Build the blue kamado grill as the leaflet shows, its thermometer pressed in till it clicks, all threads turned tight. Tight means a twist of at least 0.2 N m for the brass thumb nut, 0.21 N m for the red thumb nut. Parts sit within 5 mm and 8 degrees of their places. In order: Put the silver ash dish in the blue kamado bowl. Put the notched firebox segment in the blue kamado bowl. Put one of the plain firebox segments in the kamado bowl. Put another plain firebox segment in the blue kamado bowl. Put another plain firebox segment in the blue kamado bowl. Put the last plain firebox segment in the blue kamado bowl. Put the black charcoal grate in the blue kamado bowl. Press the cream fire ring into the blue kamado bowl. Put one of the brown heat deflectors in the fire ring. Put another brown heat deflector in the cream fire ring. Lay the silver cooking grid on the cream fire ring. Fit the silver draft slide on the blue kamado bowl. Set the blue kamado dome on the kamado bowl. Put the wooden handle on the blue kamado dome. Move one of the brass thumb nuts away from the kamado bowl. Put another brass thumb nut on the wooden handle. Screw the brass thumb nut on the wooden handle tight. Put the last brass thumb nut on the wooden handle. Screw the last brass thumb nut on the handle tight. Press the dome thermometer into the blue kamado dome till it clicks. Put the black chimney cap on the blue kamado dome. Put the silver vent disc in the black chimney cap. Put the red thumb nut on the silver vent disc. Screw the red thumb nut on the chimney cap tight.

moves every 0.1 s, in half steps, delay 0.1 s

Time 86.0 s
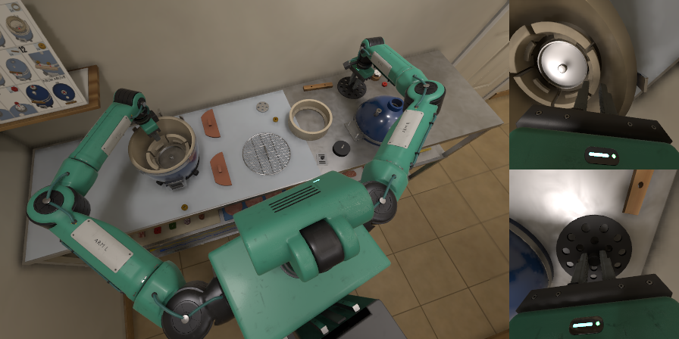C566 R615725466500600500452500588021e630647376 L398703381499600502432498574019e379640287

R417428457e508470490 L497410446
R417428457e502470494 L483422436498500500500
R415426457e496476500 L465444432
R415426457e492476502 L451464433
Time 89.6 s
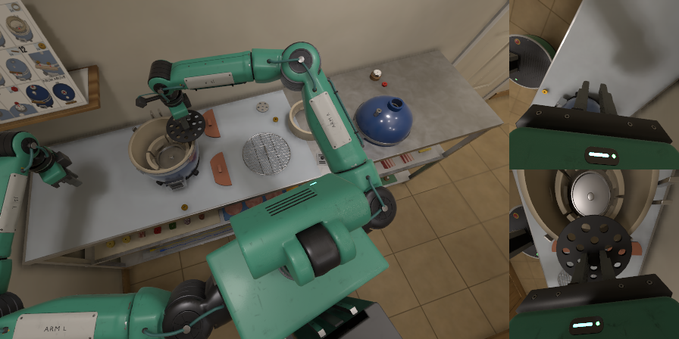C566 R431679376500600500452500588021e525614374 L356676323500600501432500574019e364636230

R425510461
R432520465
R450548475
R468576484
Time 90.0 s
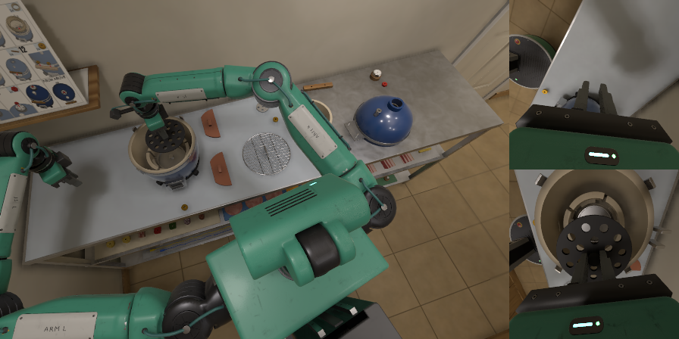C566 R414683368500600500452500588021e508620364 L356676323500600501432500574019e364636230

R488574494
R500550498
R506520500
R506504500
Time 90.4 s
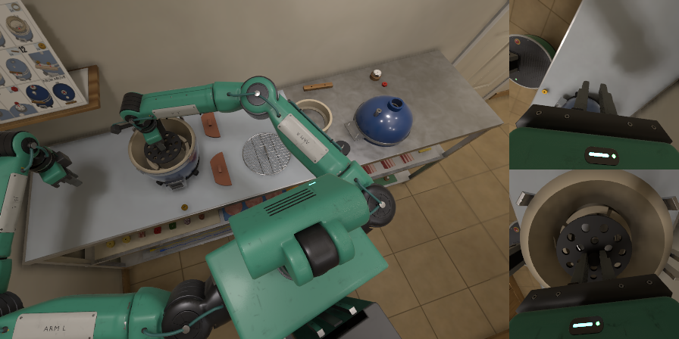C566 R409697366500600500452500588021e502628362 L356676323500600501432500574019e364636230

hold
hold
hold
hold
R506494500
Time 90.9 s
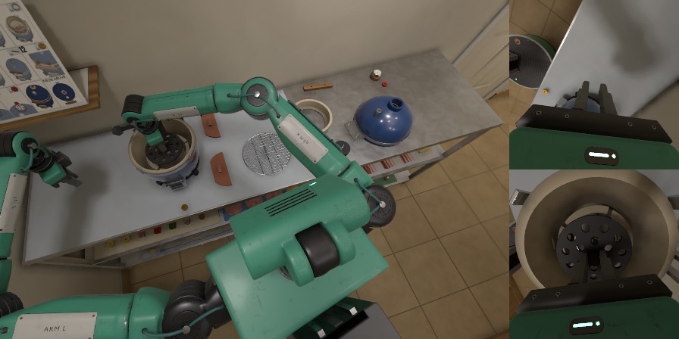C566 R409699366500600500452500588021e502629362 L356676323500600501432500574019e364636230

R508494502 L506496500
R508494502 L508496500
hold
hold
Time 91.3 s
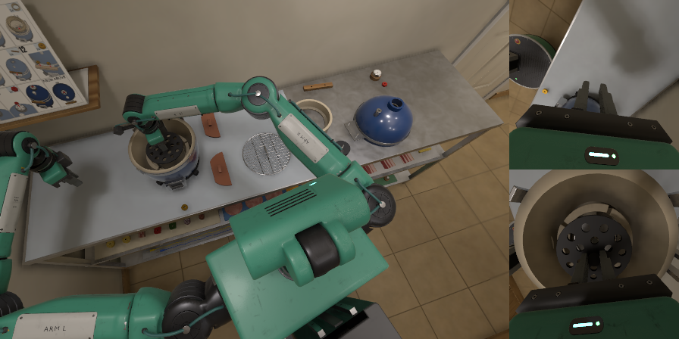C566 R410699366500600500452500588021e503629363 L357676323500600501432500574019e364636230

hold
R502506498
R500520500
R500534502500500498500
R500540502
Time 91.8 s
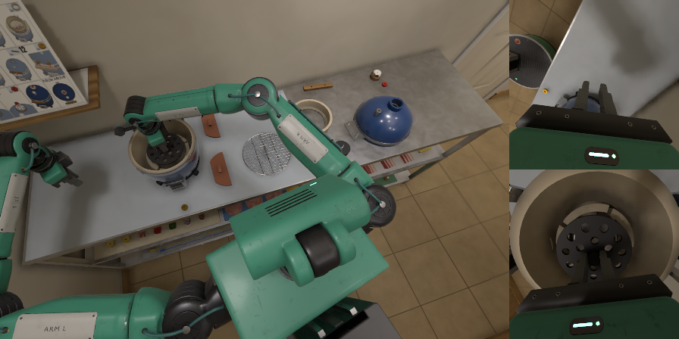C566 R409701366500600500452499588021e502630363 L357676323500600501432500574019e364636230

R502544500
R502540500
R504532498
R504520498
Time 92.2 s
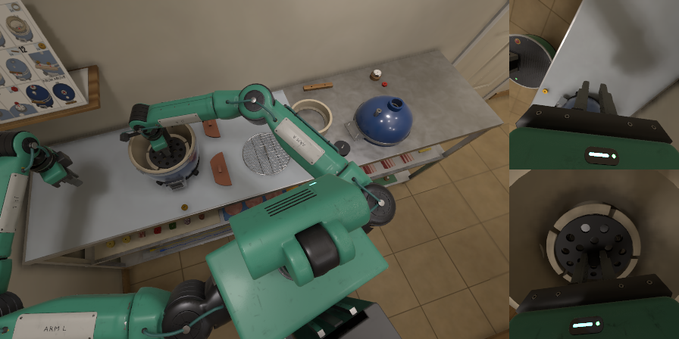C566 R409711367500600500452500588021e501636363 L357676323500600501432500574019e364636230

R504520498
L500500502
hold
hold
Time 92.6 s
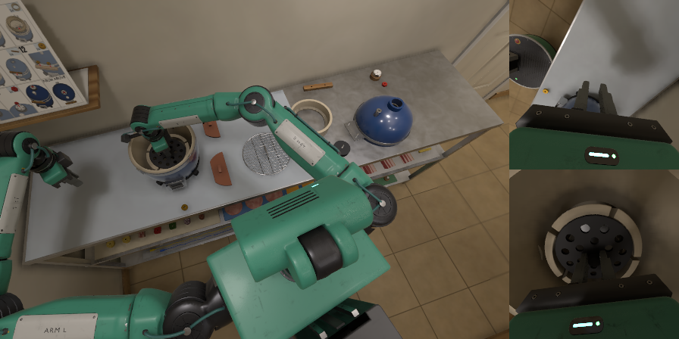C566 R409712367500600501452499588021e500637363 L357675323500600501432499574019e364636230

R504510498
R504500498
R506494498500500500500
R508490498
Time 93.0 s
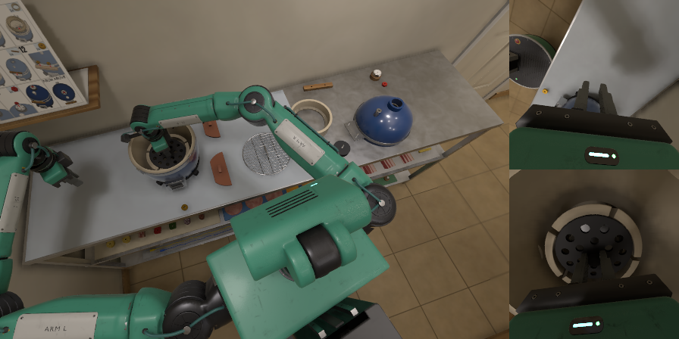C566 R409712367500600500452500588021e500637363 L357676323500600500432500574019e364636231

R508488498 L504494498500500500500
hold
hold
L504498498
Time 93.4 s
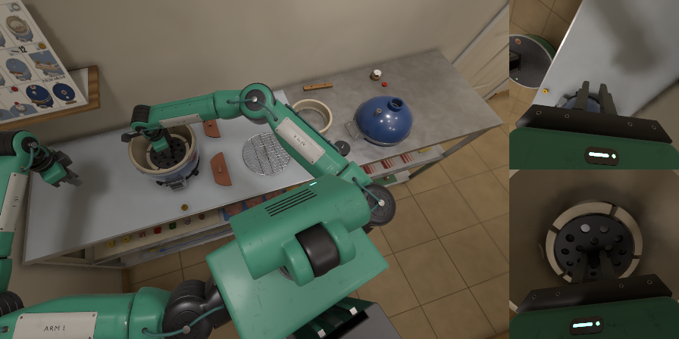C566 R410711367500600501452499588021e501636364 L357675323500600500432500574019e364636230

hold
R504498500502500496500
R504502500504500490500
R502502498506500488500
R502502498506500490500
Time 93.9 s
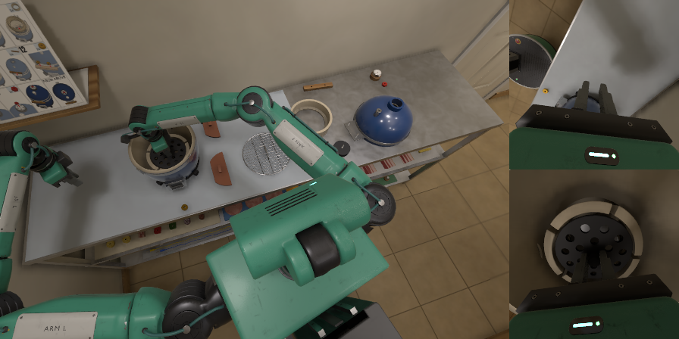C566 R410712367505600502452500588021e499636362 L357676323500600500432500574019e364636230

R504502500506500490500
R504502500504500490500
R504502498504500490500
R502504498504500492500
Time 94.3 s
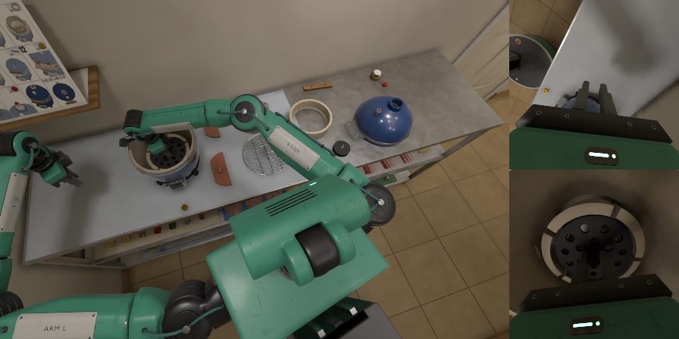C566 R409713367513599506452501588021e495639357 L357676323500600500432500574019e364636230

R502504498504500494500
R504502498
R506500498
hold
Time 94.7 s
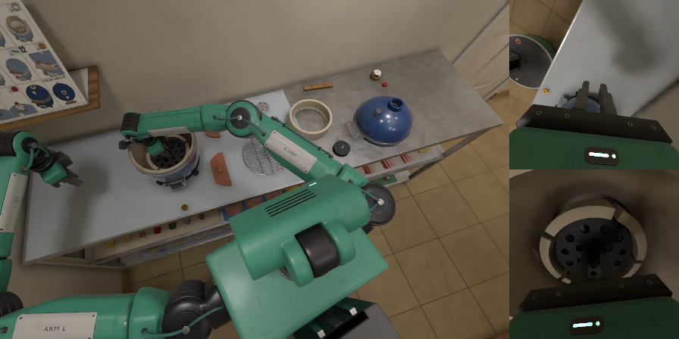C566 R409715367517598508452501588021e492641354 L357676323500600500432500574019e364636230

R504494498
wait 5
R504498500500500500519
hold
hold
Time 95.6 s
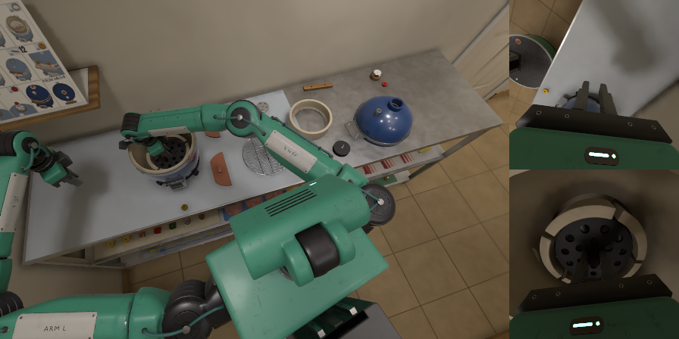C566 R409715367517598508452501588021e492641354 L357676323500600500432500574019e364636230

hold
R504498498 L502496500
R502486498496500508500 L504482498
R502468498492500516500 L504464498
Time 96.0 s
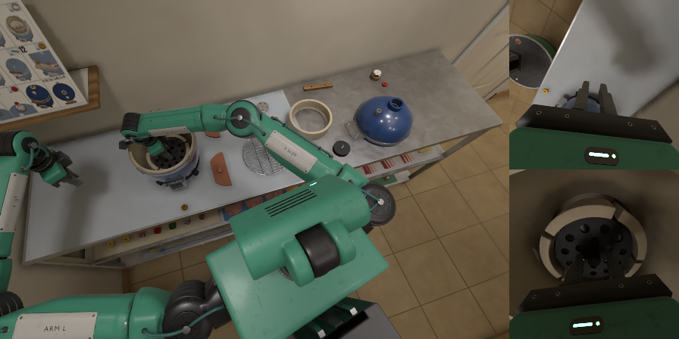C566 R409714367516598508452501588040e492641354 L357675323500600500432500574019e364636230

R508450502490500520500 L504460498
R516438504488498522500 L506466498
R536432516492490516500 L504480498
R562430527496482508500
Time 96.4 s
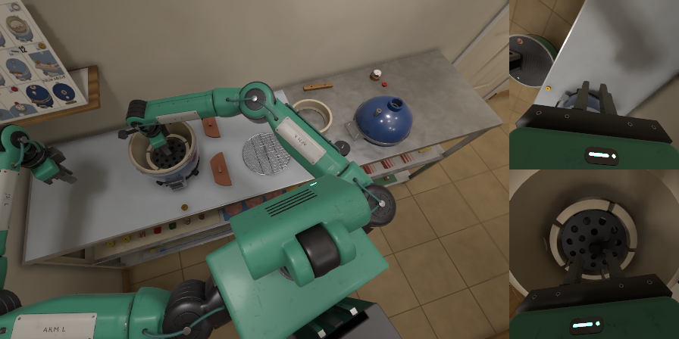C566 R411704368502600501451500587040e501633363 L357668323500600501432500574019e364634231

R576432535498480502500
R582436537500480500500
R585444539500478500500
R587452541500478500500
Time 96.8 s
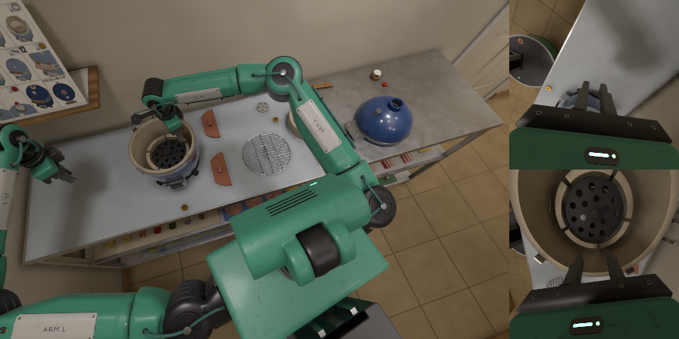C566 R427690375499600500438499579040e518622373 L357668323500600500432500574019e364634231

R591464543500478498500
R593474543500480498500
R593486543500480500500
R595496545500478500500
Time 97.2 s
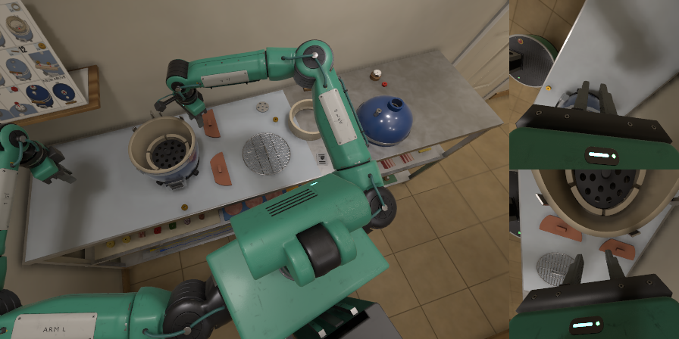C566 R446683384500600500427500568040e537617381 L357668323500600500432500574019e364634231

R595506545500478498500
R593518543500480498500
R589530541500480500500
R585542539500480500500e572524517
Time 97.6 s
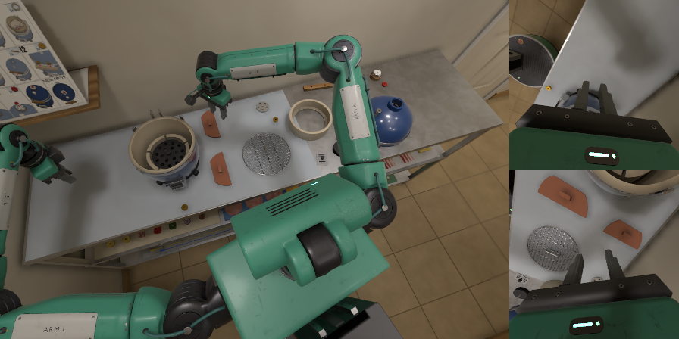C566 R465686394500600500417500555040e556618387 L357668323500600500432500574019e364634231

R581552539500478500500e564530515
R576562535500478500500e560534513
R574570535500480500500
R572570533500480498500
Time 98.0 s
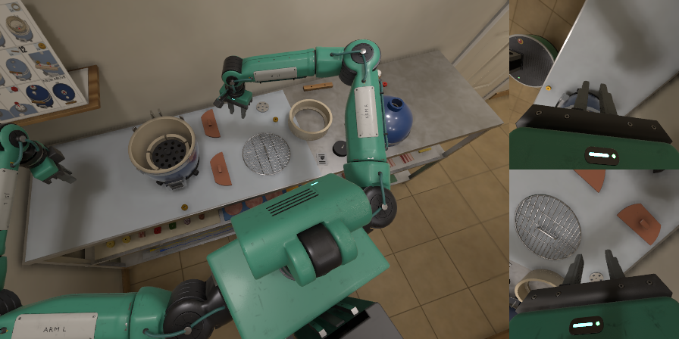C566 R482698402499600500409500541040e572624390 L357668323500600500432500574019e364634231

R556556525500484498500
R536536518500490500500
R520516508
R508504502502498500500
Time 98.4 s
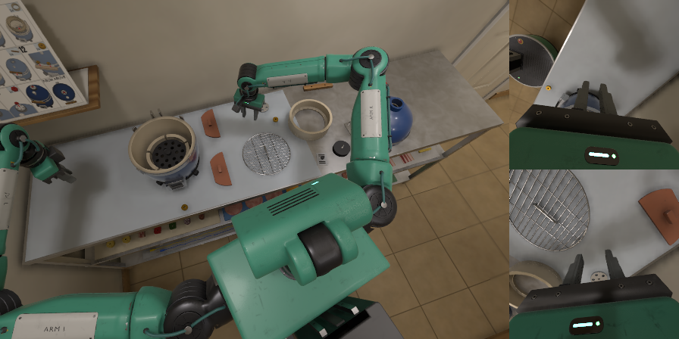C566 R492709407500600499405500532040e581631392 L357668323500600500432500574019e364634231

hold
R502498498500500500500
hold
L504496500 B501506496
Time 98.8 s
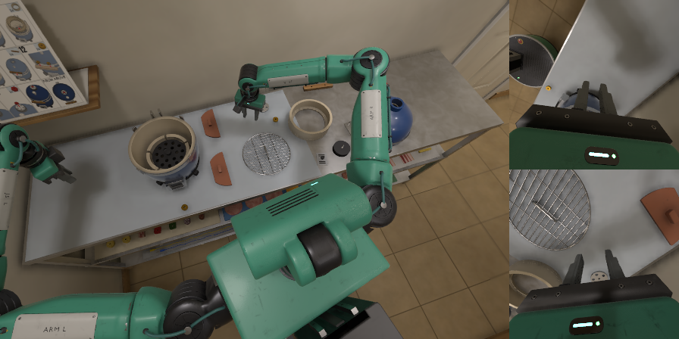C566 R493709407500600500405500531040e582631392 L357668323500600500432500574019e364634231

B502519487
B504534477
B505546468
B507554463
